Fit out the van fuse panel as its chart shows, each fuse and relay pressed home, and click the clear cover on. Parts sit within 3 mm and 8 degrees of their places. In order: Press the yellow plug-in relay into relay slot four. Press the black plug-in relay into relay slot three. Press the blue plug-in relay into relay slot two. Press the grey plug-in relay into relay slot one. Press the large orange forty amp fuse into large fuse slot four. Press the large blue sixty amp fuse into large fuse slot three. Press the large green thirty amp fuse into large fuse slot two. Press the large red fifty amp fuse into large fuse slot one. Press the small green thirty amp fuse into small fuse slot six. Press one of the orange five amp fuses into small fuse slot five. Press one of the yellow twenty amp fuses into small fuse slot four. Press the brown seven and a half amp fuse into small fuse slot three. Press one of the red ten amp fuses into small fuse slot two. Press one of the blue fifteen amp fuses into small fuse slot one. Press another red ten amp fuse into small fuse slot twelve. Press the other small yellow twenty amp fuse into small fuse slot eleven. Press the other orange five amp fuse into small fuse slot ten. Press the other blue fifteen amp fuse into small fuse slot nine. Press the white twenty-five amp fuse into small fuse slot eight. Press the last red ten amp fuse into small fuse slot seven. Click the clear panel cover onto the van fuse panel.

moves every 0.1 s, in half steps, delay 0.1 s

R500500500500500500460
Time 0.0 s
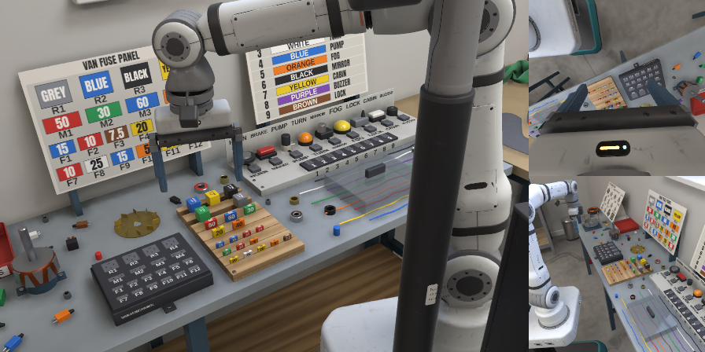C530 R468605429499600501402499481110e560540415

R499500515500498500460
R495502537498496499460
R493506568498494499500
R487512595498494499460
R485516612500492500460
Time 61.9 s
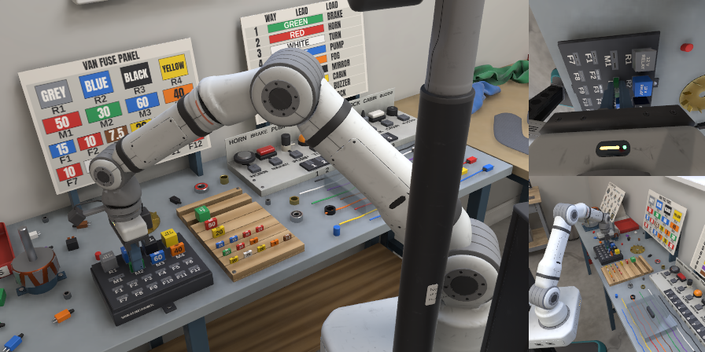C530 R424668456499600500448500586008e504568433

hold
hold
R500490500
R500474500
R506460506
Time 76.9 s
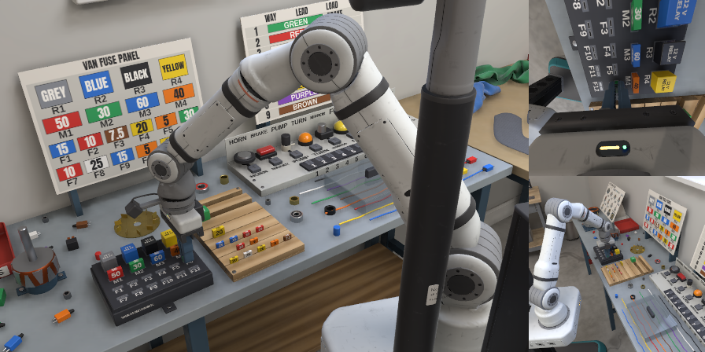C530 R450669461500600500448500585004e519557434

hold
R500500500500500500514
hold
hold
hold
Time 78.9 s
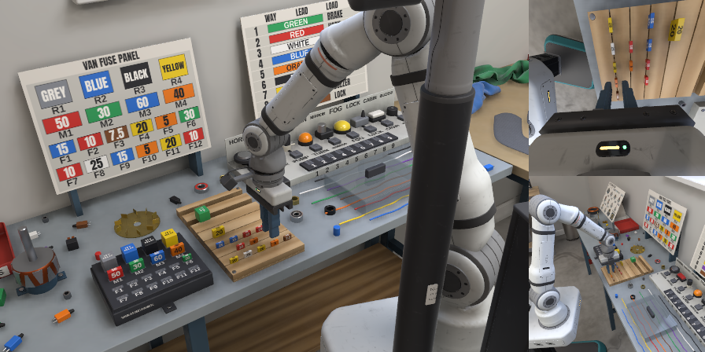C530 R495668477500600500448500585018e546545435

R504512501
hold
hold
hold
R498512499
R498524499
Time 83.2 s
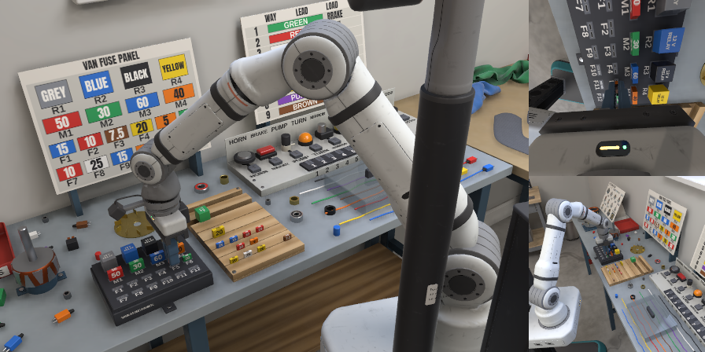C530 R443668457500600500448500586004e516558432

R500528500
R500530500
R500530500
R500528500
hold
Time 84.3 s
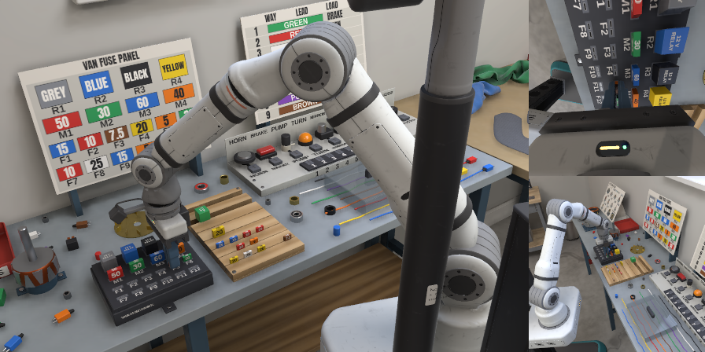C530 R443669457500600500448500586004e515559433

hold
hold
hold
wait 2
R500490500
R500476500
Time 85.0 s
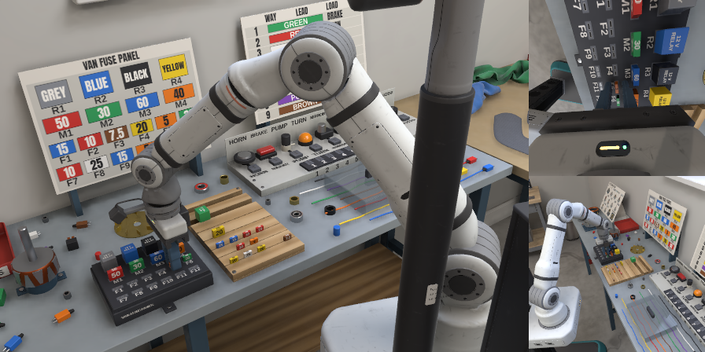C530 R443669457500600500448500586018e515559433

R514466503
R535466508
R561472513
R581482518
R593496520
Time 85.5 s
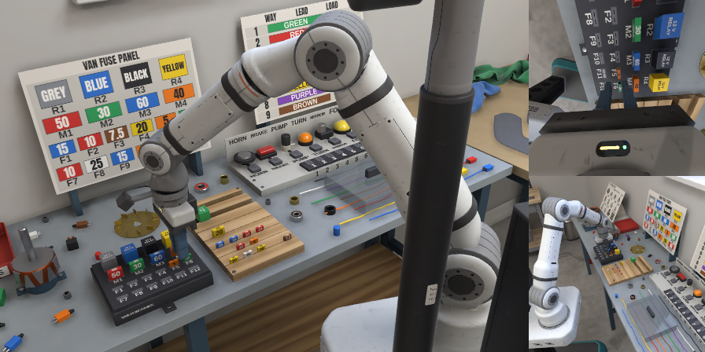C530 R451662459499600500448500586018e525552431

R596508522
R585518518
R567526514
R543530509
R523528506
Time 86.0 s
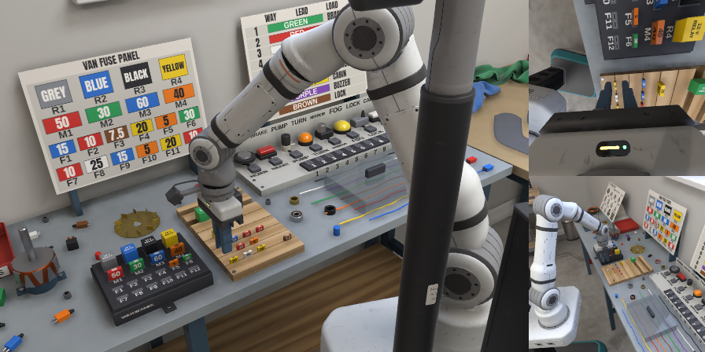C530 R472666463499600500448500585018e535548432

R509520503
hold
hold
hold
R498512499
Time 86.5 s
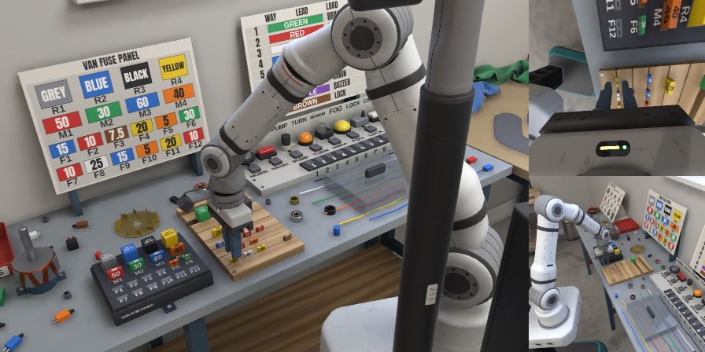C530 R474669464500600500448500585018e534548433

R498526499
R500530500
R500524500500502500500
hold
hold
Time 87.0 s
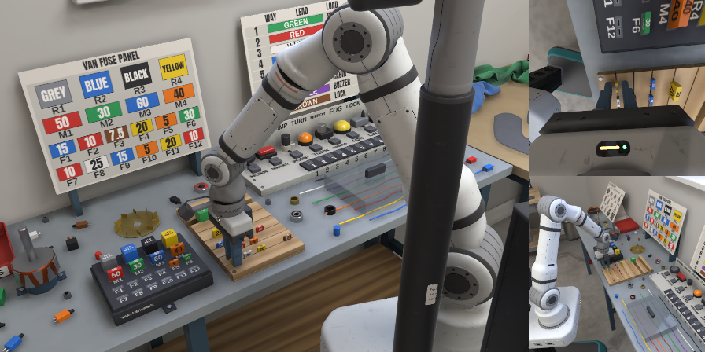C530 R474675464500600500449500586018e531550434

hold
R500500500500500500482
hold
hold
hold
hold
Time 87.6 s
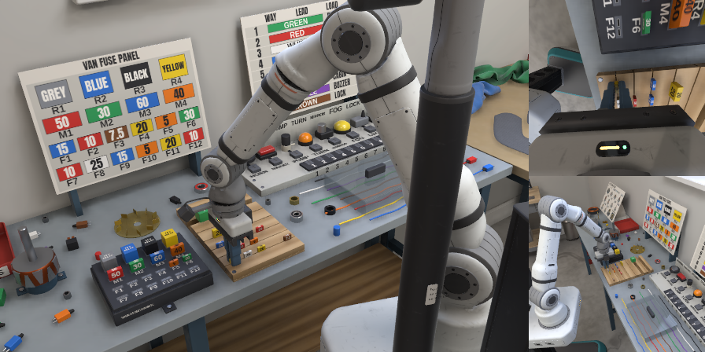C530 R474675464500600500449500586005e531550434

hold
R500488500
R500468500
R487446495
R462436488
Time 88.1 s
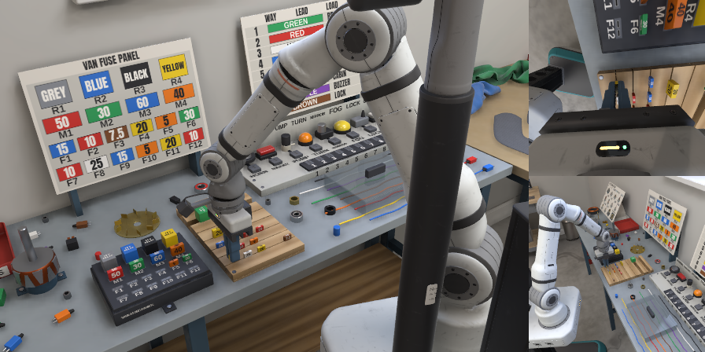C530 R473669464500600500449500586004e534548433

R433442480
R409456474
R394476469500498500500
R389494466
R396510469
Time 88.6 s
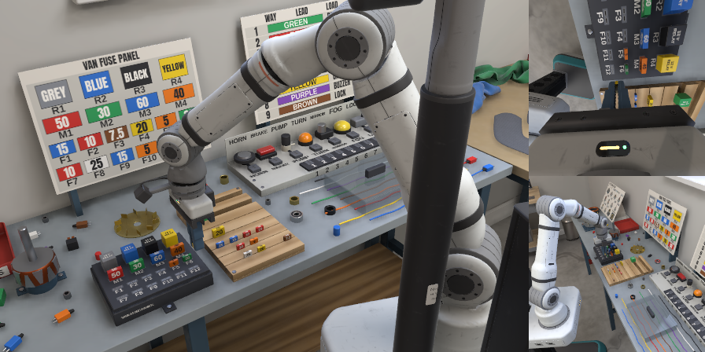C530 R451660457500600500448500586004e524553430

R414522473
R438528482
R465530490
R486522497
hold
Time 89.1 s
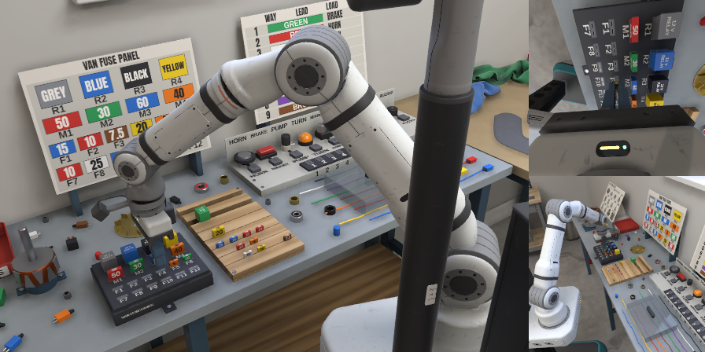C530 R437666454500600500448500586004e513560431

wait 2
R500500500
hold
R500504500
R500508500
R500512500
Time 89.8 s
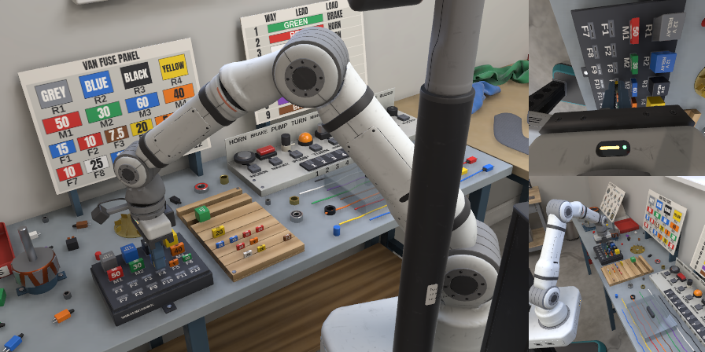C530 R437667454500600500448500586004e512560431

R500514500
R500520500
R500528500
R500530500
R500534500
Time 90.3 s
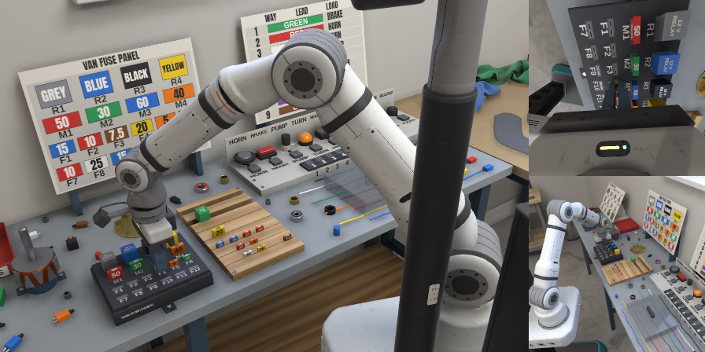C530 R437669454499600500448499586004e511561431

R499528497
hold
R498512499
R498500499
R498496499
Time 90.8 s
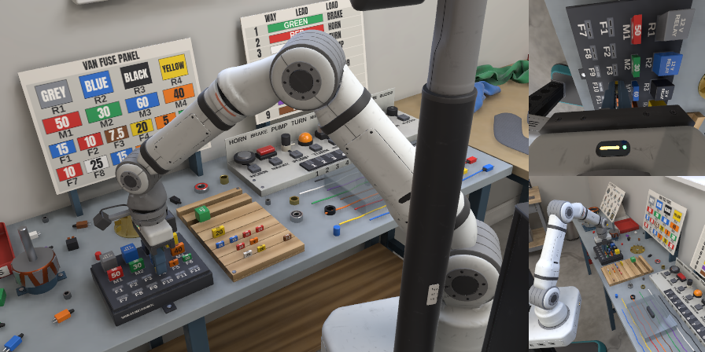C530 R437670454500600500448500586004e511561431

hold
hold
R500500500
hold
hold
hold
R500500500500500500514
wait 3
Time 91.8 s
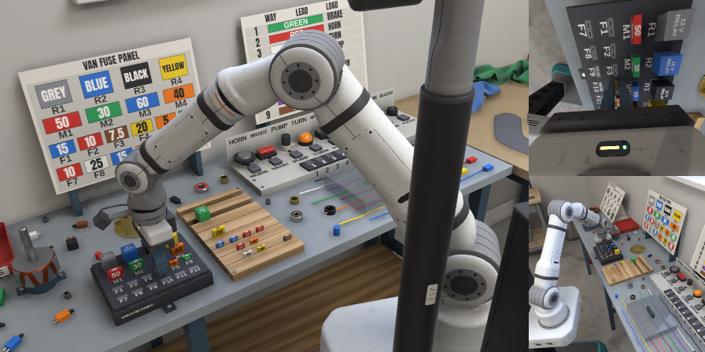C530 R437670454500600500448500586017e511561431

R500498500
R500482500
R500464500
R517456506
R539462516
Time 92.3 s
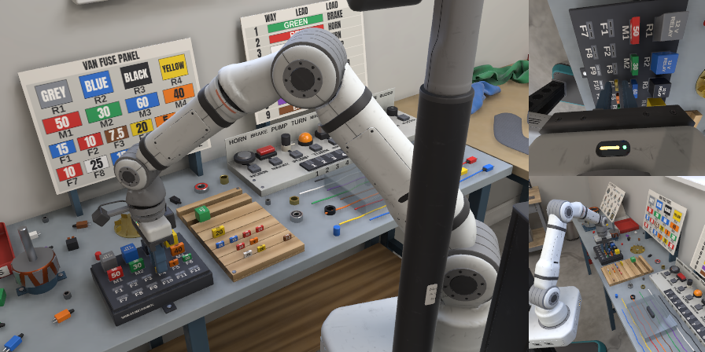C530 R437665454500600500448500586018e514559431

R568472531
R590482541
R603490545
R606494547
R606496547
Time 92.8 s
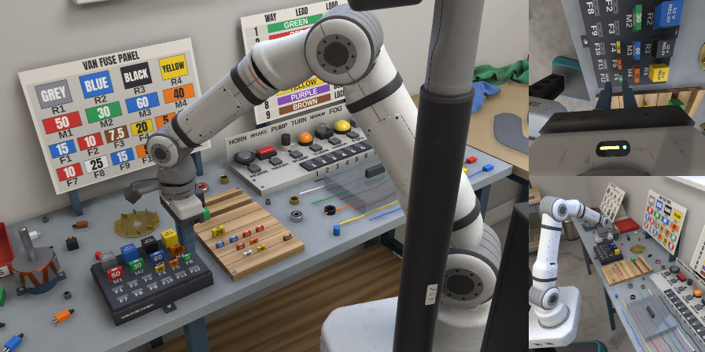C530 R457660462499600500448500586018e530550432

R606500547
R606504547
R605508546
R603514545
R601518545
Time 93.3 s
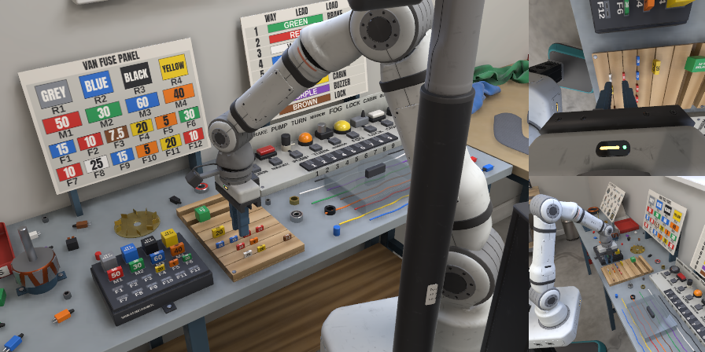C530 R483661473499600500448500586018e544545433

R592524539
R575528533
R549530522
R528528512
R511518504
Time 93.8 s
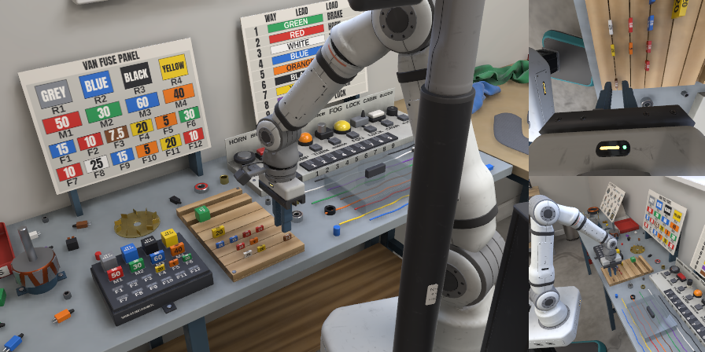C530 R502668481500600500448500586018e549544436

hold
hold
hold
R498512499
R500524500
R500528500
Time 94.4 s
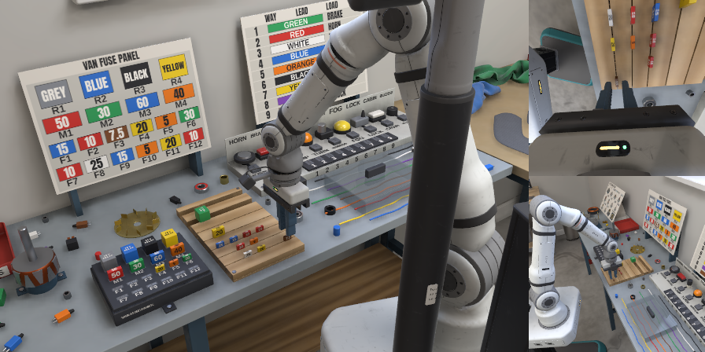C530 R503671481500600500448500585018e547545437

R500522500
R501512498
hold
hold
R500498500500500500482
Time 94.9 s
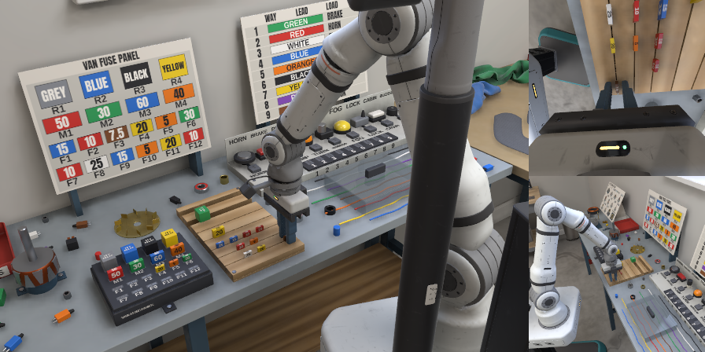C530 R503675481500600500448500585018e546546439

hold
hold
R500500500
hold
hold
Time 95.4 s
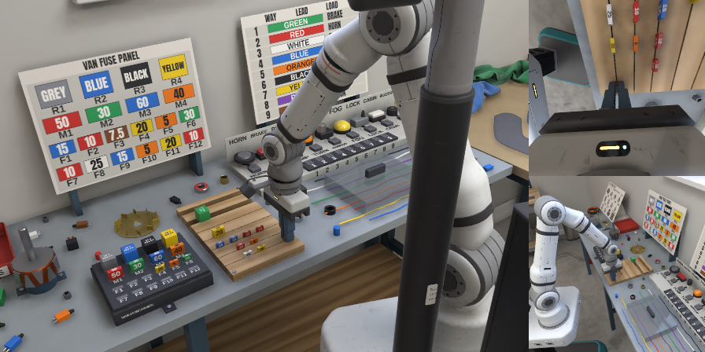C530 R503674481500600500448500585004e546546439

R500498500
R500482500
R496462499
R478444490
R456440480
R430450469
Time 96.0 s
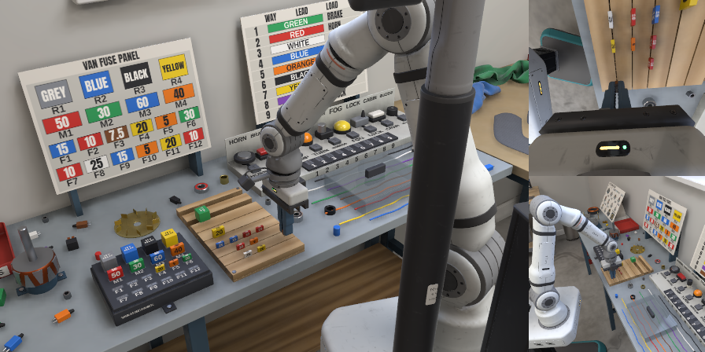C530 R500666480500600500448500586004e549544434

R414460461
R403472457
R400480453
R400488453
R399492455
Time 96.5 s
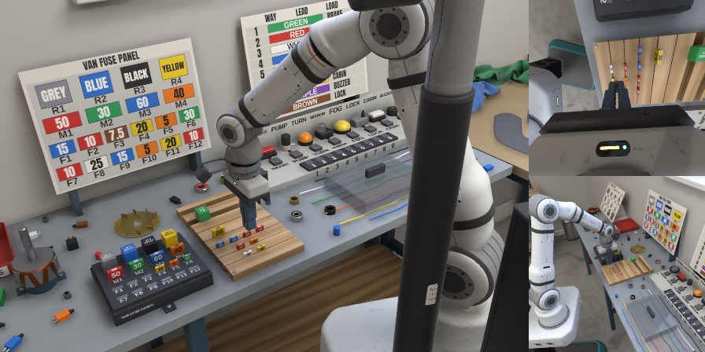C530 R478658470501600500448500586004e540546431

R399496455
R400500453
R398504453
R400508453
R401514456
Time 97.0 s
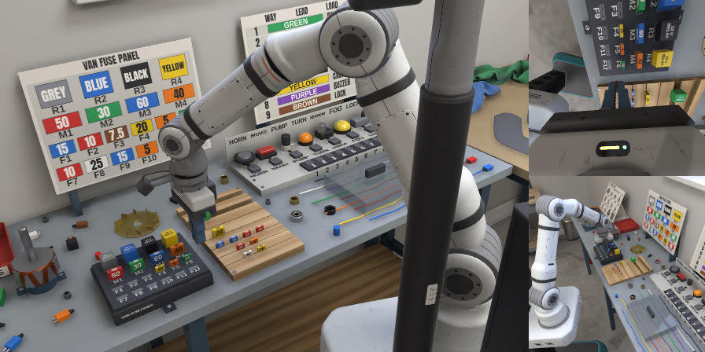C530 R452657459500600500448500586004e524553431

R405520457
R418526462
R436530471
R462530482
R482526491
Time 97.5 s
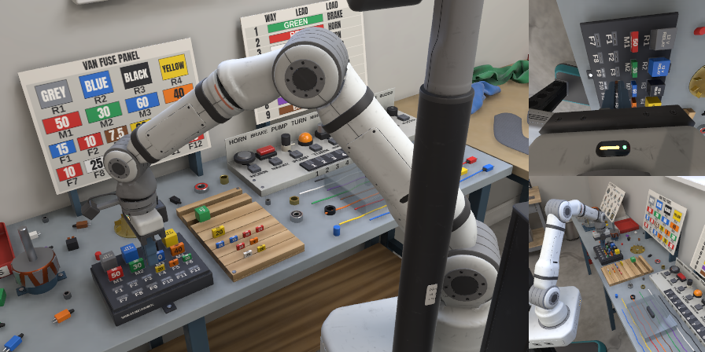C530 R432663450500600500448500586004e510562429

R494514498
hold
R500500500
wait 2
R502504501
R502508501
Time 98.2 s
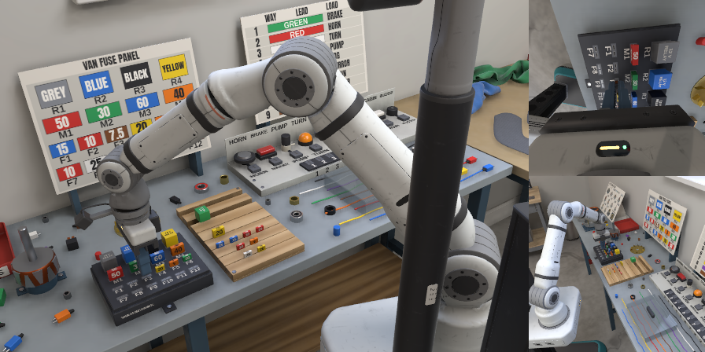C530 R430666450500600500448500586004e508563429

R500512500
R500514500
R500522500
R500530500
R500532500
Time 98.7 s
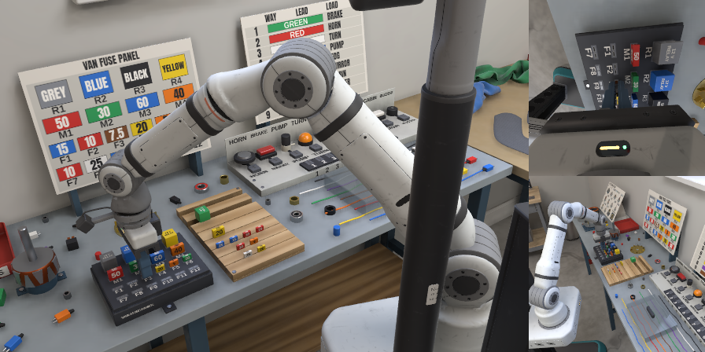C530 R430669450499600500448500586005e507564430

R500530500
R500532500
hold
R500518500
R500504500
R500502500
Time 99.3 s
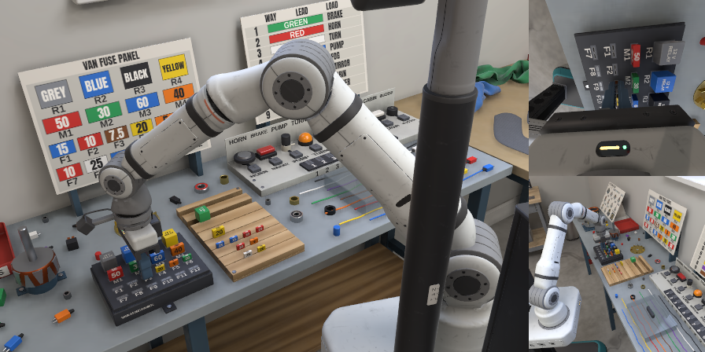C530 R430669450500600500448500586004e507564430

hold
hold
R500502500501500498514
hold
R500502500500500500500
hold
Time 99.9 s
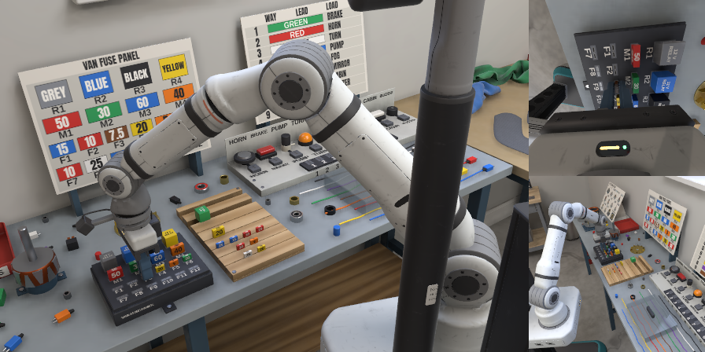C530 R430669450500600500448500586018e507564430

hold
hold
R500488500
R500470500
R510458508
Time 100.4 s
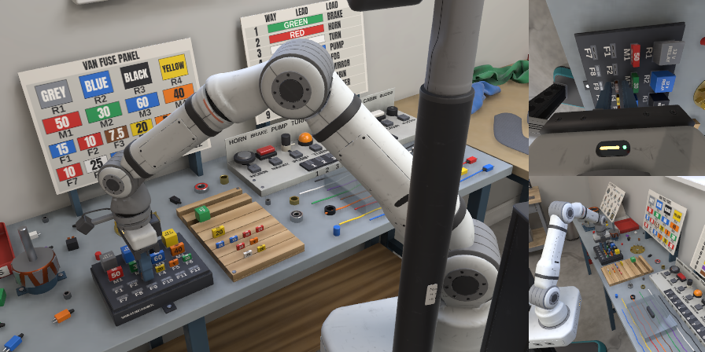C530 R430667450500600500448500586018e508563430

R531460522
R555470541
R575478559
R588488568
R593494572
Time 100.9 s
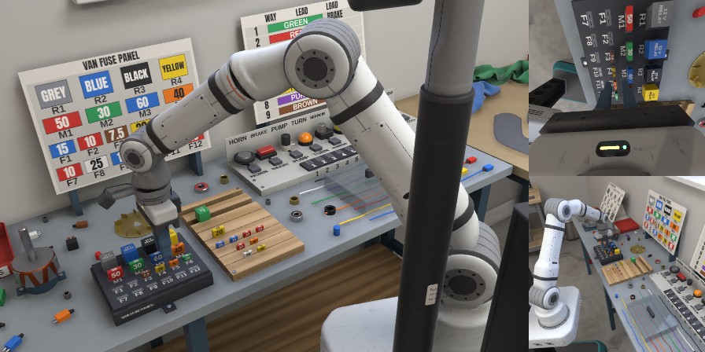C530 R444660460500600500448500586018e520556432

R594500570
R594504570
R594510570
R591516571
R583524564
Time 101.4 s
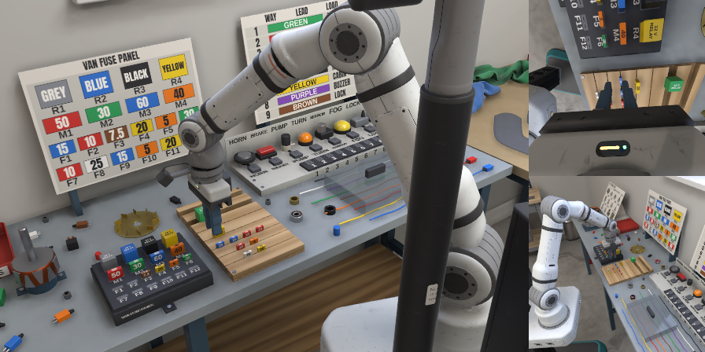C530 R468662477500600500448500586018e532550438

R572530554
R552532538
R530530523
R511522510
hold
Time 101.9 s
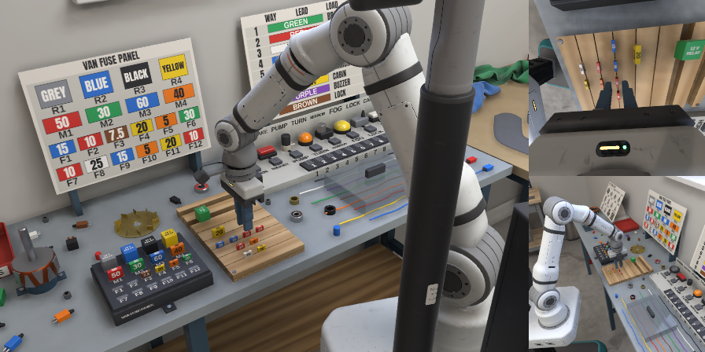C530 R480669486500600500448500585018e535551442

hold
R500500500
R500500500
R500502500
R500512500
R500524500
R500526500
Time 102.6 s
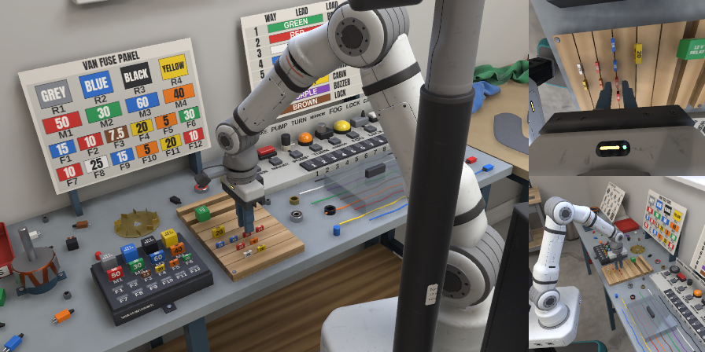C530 R480671486500600500448500585018e534551443

R500520500
hold
R501504498
hold
R500500500500500500482
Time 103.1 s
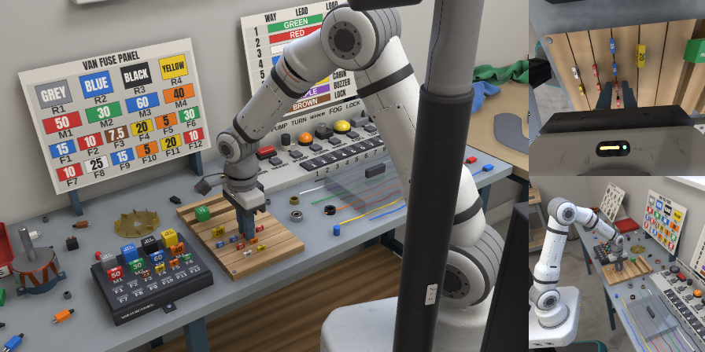C530 R480674486500600500448500585018e532552444

hold
hold
hold
hold
hold
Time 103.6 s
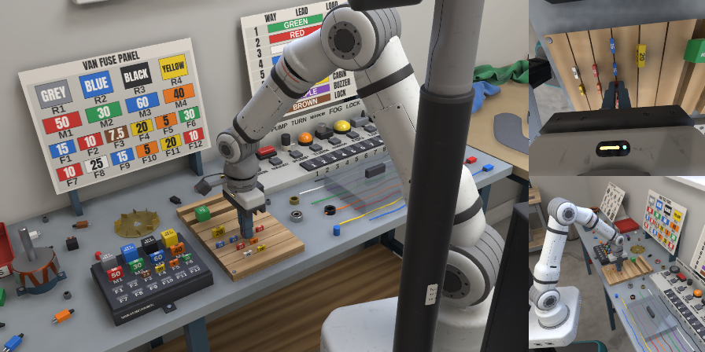C530 R480674486500600500448500585004e532552444

R500488500
R500470500
R490450492
R471440479
R448442460
R430454447
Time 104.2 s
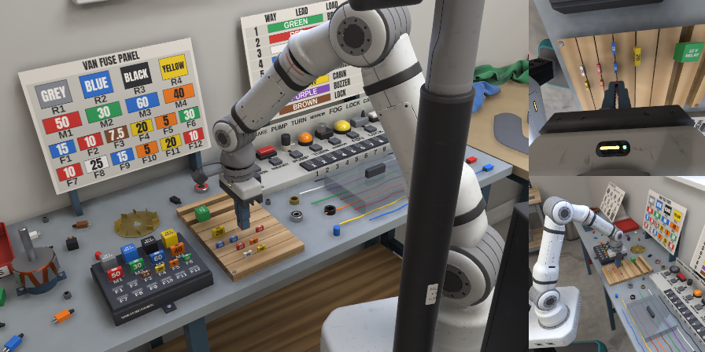C530 R476664484500600500448500586004e535550439

R416466438
R411478434
R410486432
R412492432
R409496433
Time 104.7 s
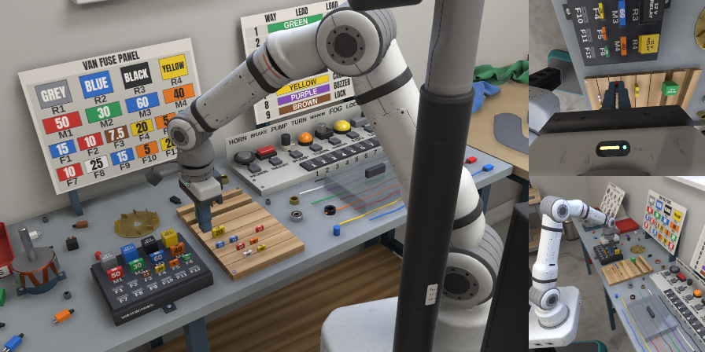C530 R455657468500600500448500586004e525553434

R409504433
R411510434
R413516435
R422522440
R433530449
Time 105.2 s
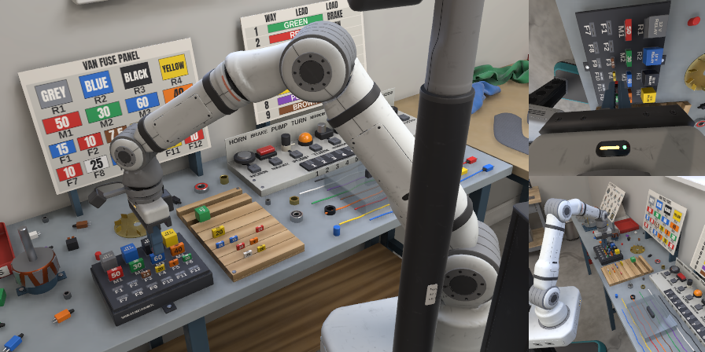C530 R433659452501600500448500586004e511561429

R453532464
R474530482
R491520495
R498510499
hold
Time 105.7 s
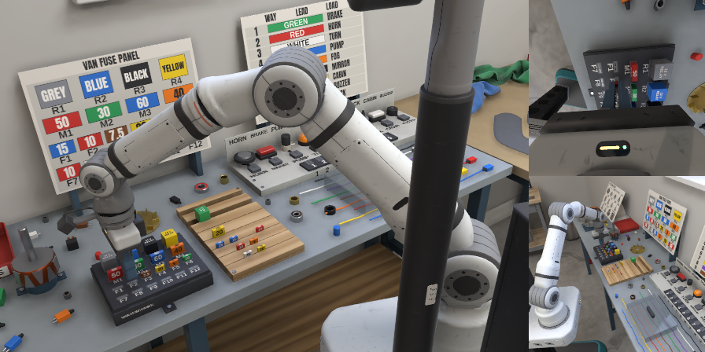C530 R424666446500600500448500586004e504566428

hold
hold
R500504500
R500508500
R500512500
R500514500
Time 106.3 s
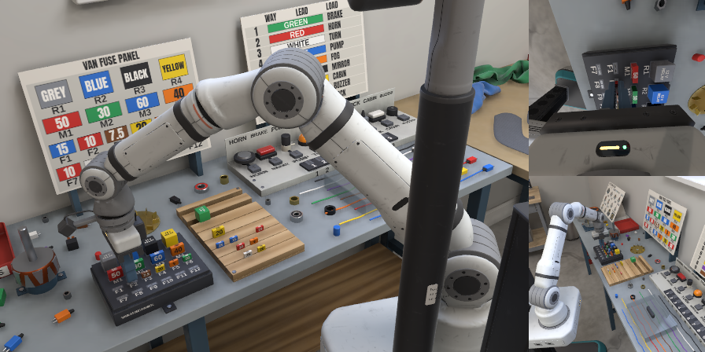C530 R424667446500600500448500586004e504567428

R501522498
R501530498
R501534498
R501534498
R501532498
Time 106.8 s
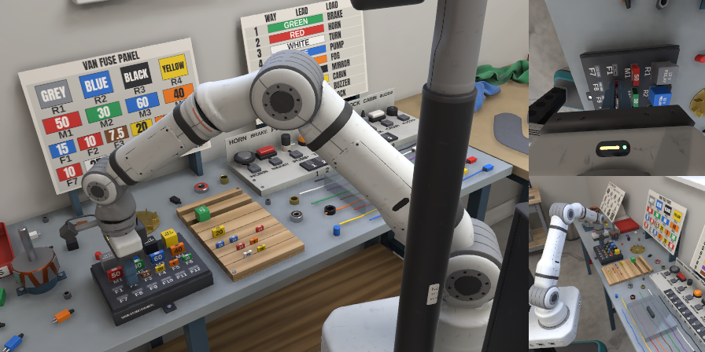C530 R424669446499600501448499586004e503567428

hold
R501518498
R501504498
R501500498
hold
hold
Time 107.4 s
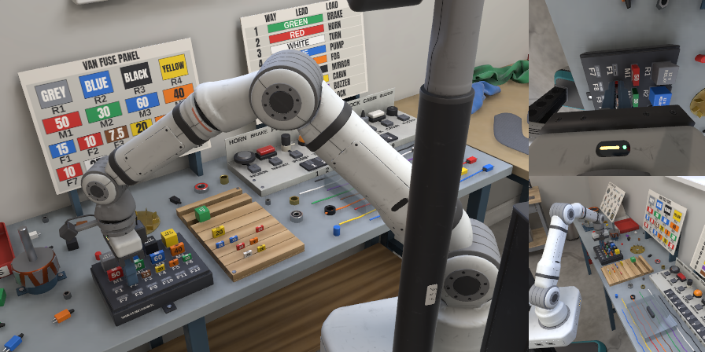C530 R424669446500600500448500586004e503567428

R501500498500500500514
hold
hold
hold
R499496502
R499480502
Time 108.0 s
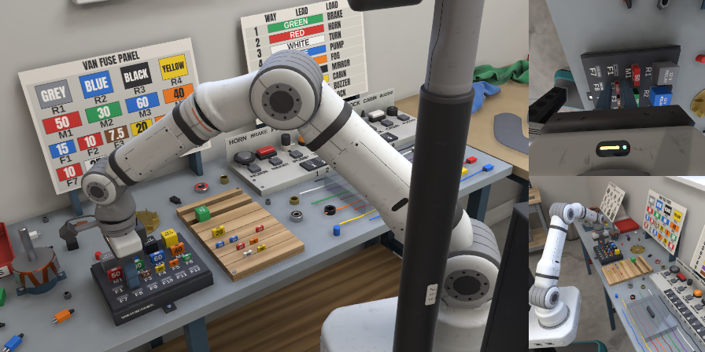C530 R424669446500600500448500586018e503567428

R503462503
R522456516
R545462535
R570474555
R586484567
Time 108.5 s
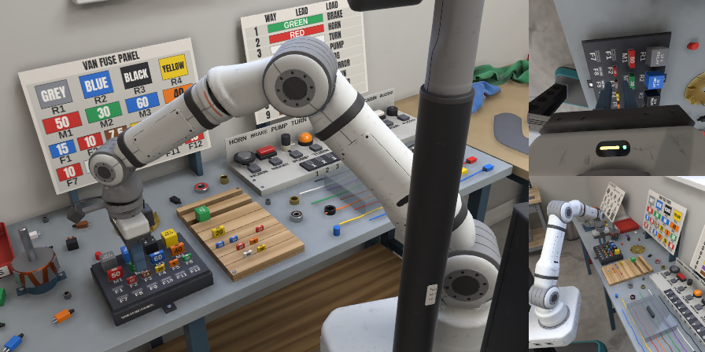C530 R432661452499600500448499586018e511561430

R594494574
R596502577
R594510574
R591518571
R580526563
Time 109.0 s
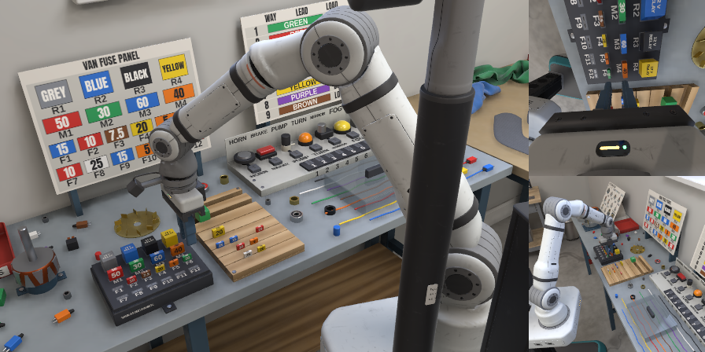C530 R455662470499600500448500586018e525553436

R567534551
R542534532
R522530516
R507518505
hold
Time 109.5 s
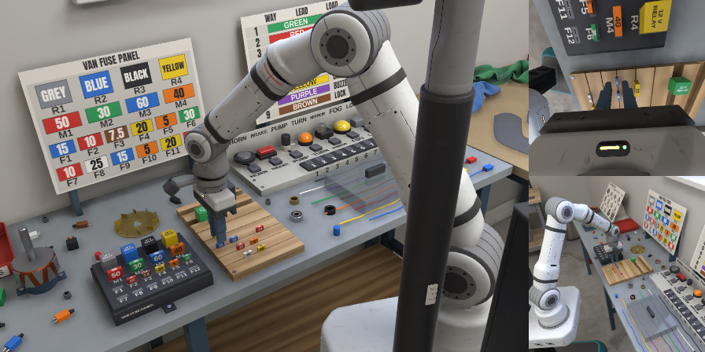C530 R465669477500600500448500585018e527553440

R500500500
hold
hold
R500512500
R500522500
R500526500
